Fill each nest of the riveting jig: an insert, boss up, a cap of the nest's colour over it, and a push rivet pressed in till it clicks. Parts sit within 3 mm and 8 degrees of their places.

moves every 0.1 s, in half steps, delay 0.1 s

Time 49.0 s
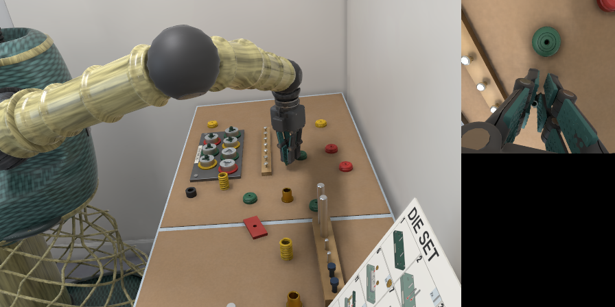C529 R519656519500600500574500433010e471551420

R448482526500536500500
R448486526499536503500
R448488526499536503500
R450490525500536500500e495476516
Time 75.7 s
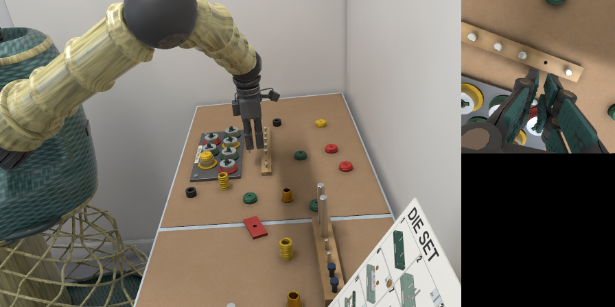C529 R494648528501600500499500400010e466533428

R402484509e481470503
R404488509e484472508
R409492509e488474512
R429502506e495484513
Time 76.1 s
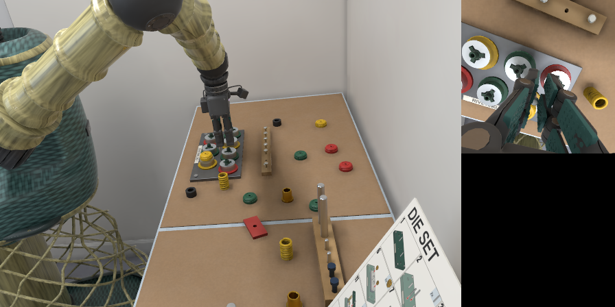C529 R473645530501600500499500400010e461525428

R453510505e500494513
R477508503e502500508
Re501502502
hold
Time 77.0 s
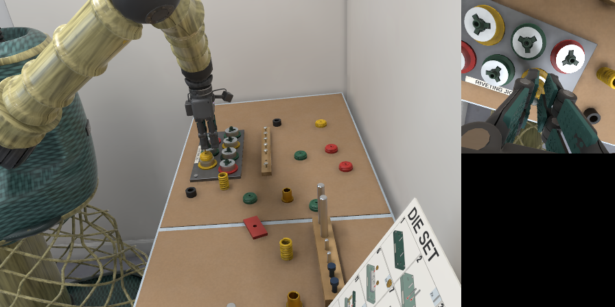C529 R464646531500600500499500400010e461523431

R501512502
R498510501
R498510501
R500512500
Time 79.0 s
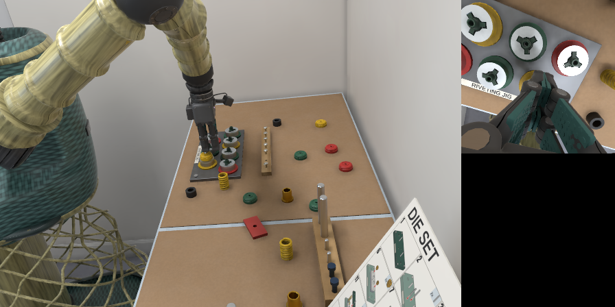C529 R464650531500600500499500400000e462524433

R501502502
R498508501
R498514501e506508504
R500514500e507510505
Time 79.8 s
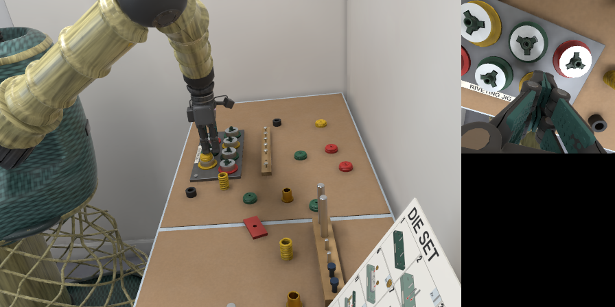C529 R464651532499600500499500400000e463525433

hold
R500506500
R504488496498502496510
R526472480499500498500e484494468
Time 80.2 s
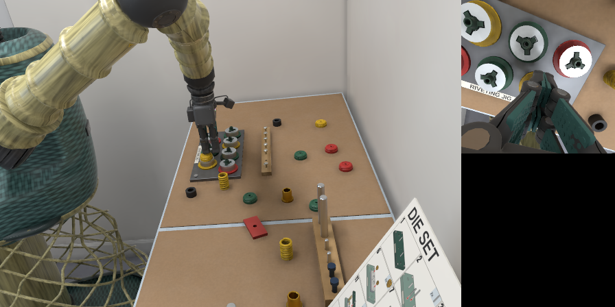C529 R464651531499600500499500400000e463525433

R548462463501498497527e481504438
R566474443e480512427
R573490431500498500520e479520426
R566500422e478526424
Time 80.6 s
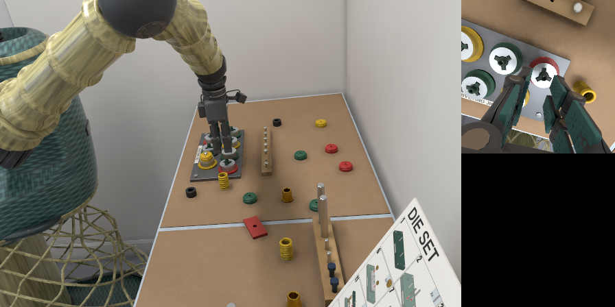C529 R474645523500600500500500400027e459526422

R556506414500498500515e474528421
R543512407499498498500e470528421
R535520404e465532421
R523530406e466534427
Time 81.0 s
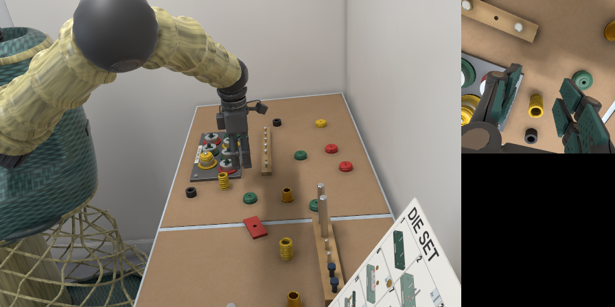C529 R487647502500600501501501400054e453532404

R512536411497498499500e469536433
R505538437
R500538464
R500524487
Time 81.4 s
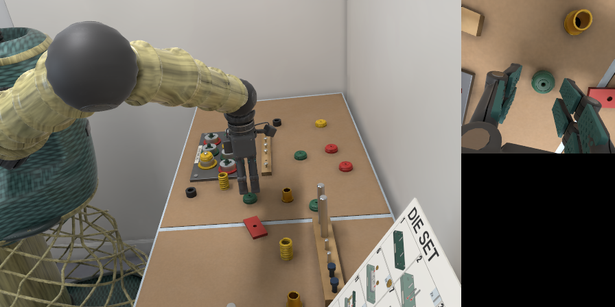C529 R490655485500600500502500400054e447540389

R499506498500500500500
hold
hold
R500514500
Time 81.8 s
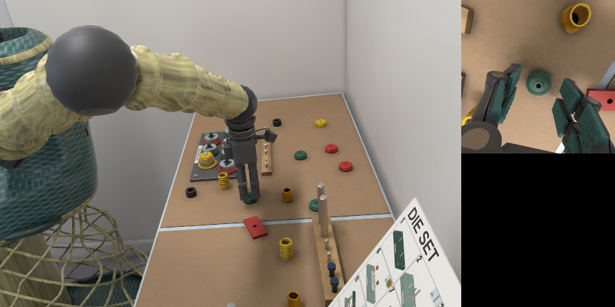C529 R490657484500600500502500400054e447542388

R497526499
R497528499
R499522498
R500512500e504510500
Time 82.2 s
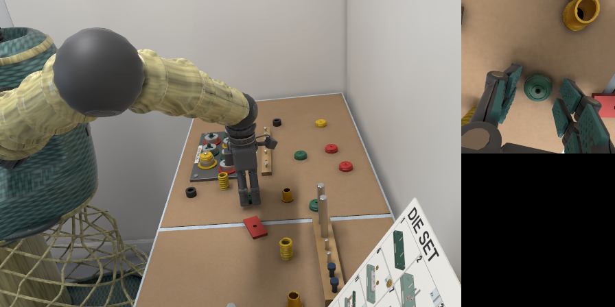C529 R489662484500600500502500400054e448543389

R499502503e501506497
hold
R498498501500500500475
R500500500
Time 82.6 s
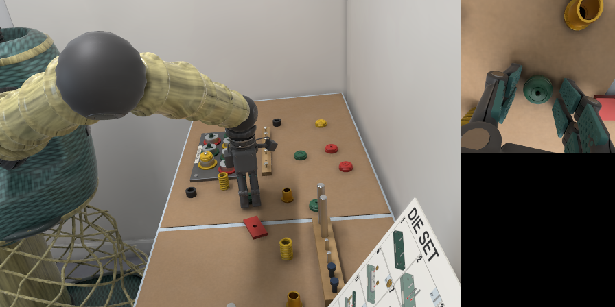C529 R489663484500600500502500400054e449544389

hold
hold
R498498501
R498488501
R500476504
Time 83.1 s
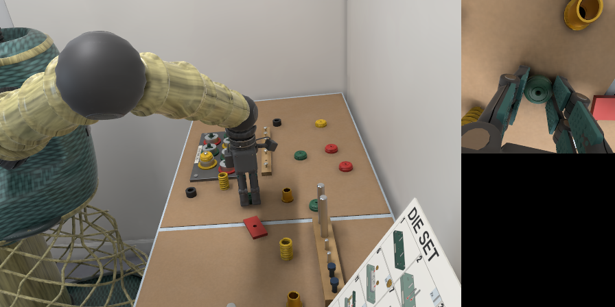C529 R489663484500600500502500400034e449544389

R498464528
R498458555e517472539
R493462577498502501500e530472556
R488468589500504500500e535470570
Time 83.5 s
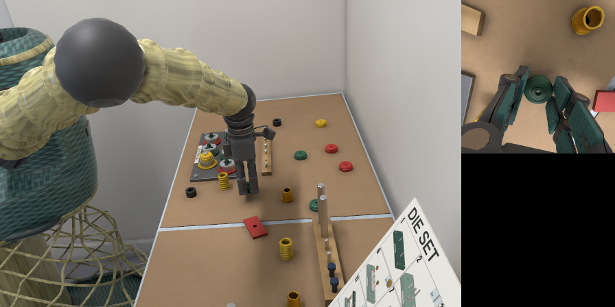C529 R489656490500600500502500400034e450539393

R483474591500504500500e533468575
R476476592e531472576
R471480590502502499500e528474575
R466484588502504499500e525474577
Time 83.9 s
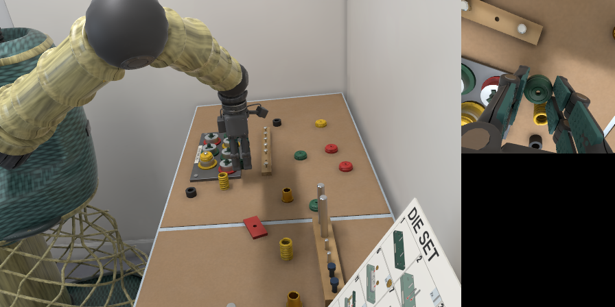C529 R486650509500600499500499400034e457532410

R459488587501504502500e523476578
R453490586501504502500e520480577
R449492581e516480577
R445496578502502499500e513480581
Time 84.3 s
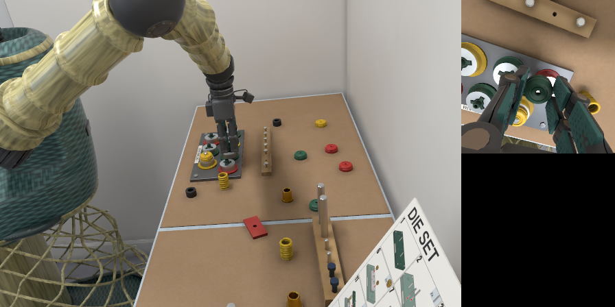C529 R477647529500600499497499400034e462527428

R442504573502504499500e513484581
R443514566e513490576
R456522546501502502500
R475526526
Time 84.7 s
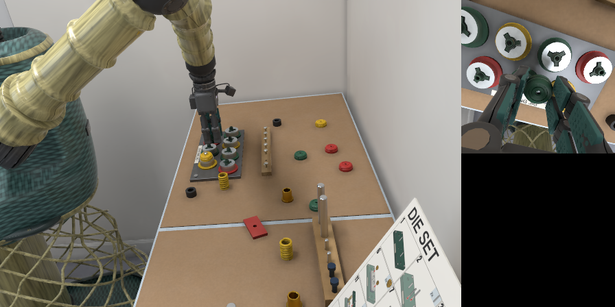C529 R465648545501600500494500400034e465523447

R489518510
hold
hold
hold
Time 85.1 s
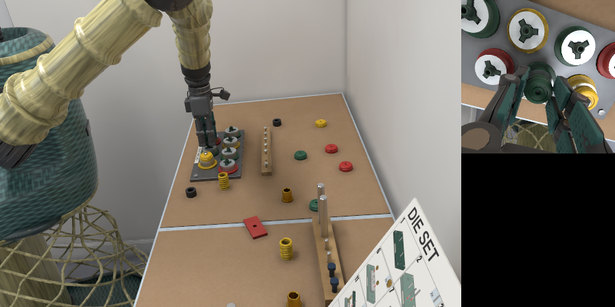C529 R461652549500600500494500400034e467523452

hold
R500502500
R499504498
R499506498
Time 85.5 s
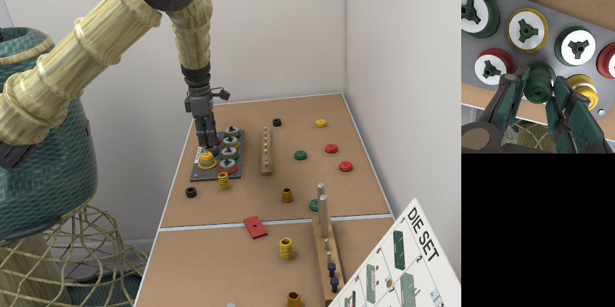C529 R461652549500600500494500400034e467523452

R500510500
R498512501
R498510501
R500510500e505508502
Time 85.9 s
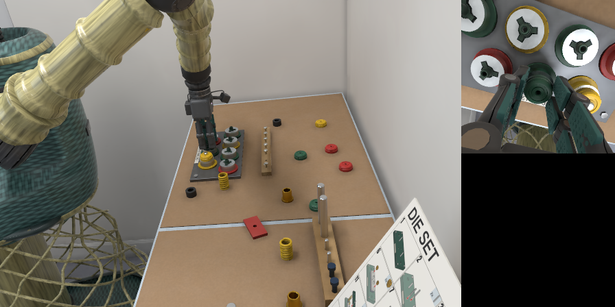C529 R461654549500600500494500400034e467524453

R500508500e506510499
hold
hold
R500500500
hold
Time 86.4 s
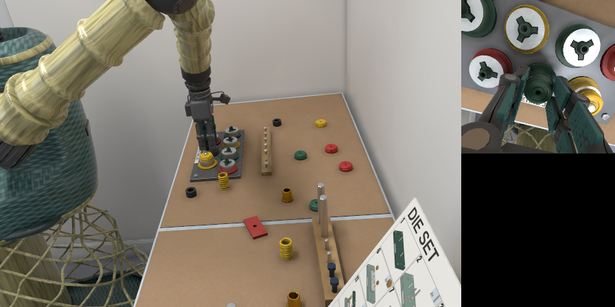C529 R461655549500600500494500400034e468525453

hold
hold
R500500500500500500513
hold
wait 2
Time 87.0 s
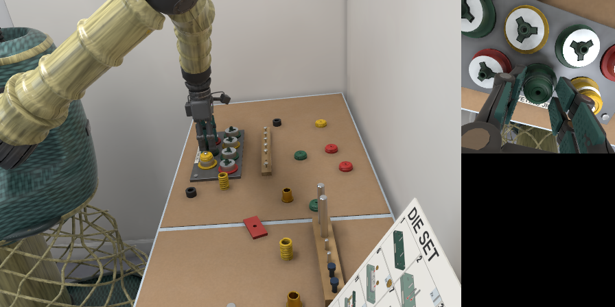C529 R461655549500600500494500400048e468525453

R498498501
R498486501
R504474500500500500496
R533472499e496498478
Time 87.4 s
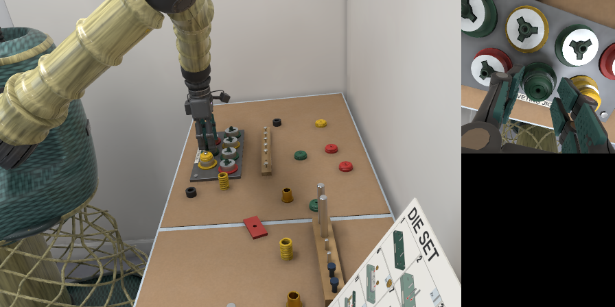C529 R461653549500600500494500400048e467524453

R565476497500500500487e504512471
R589488496e509522473
R603496496500500500494e514528478
R605504495e517532485
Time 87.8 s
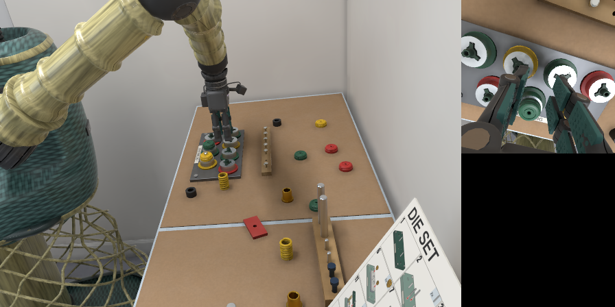C529 R477649548500600500494500400031e468526447

R605508495e518532491
R603512496e519534497
R598516496e519534502
R577520498e517532503
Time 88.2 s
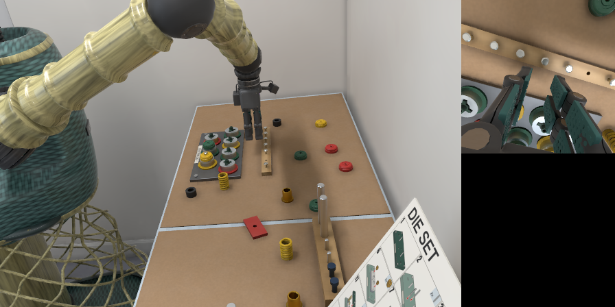C529 R500650546499600500494500400028e472534445

R553522498
R526514498
hold
R498500501
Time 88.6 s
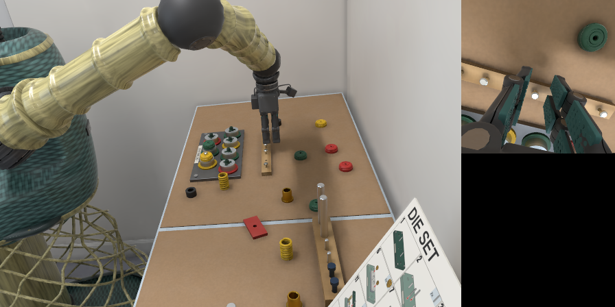C529 R509654546499600500494500400028e475540446

hold
R501502502500500500493
R500508500
R497518499
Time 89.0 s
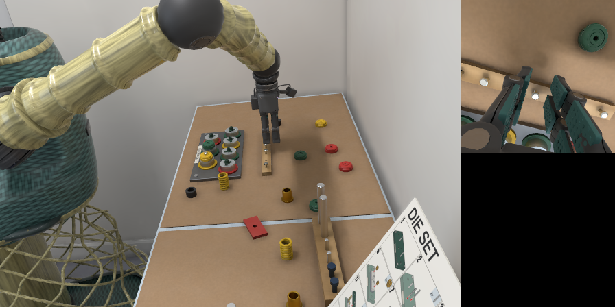C529 R509654546500600500494500400024e475540446

R497520499
R500516500
R500508500
hold
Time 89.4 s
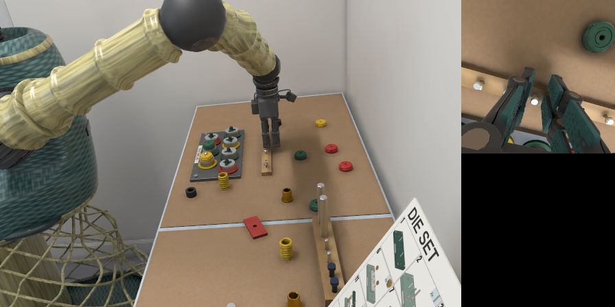C529 R509658546500600500494500400021e476541447

R498500501
R498500501502500499479
hold
hold
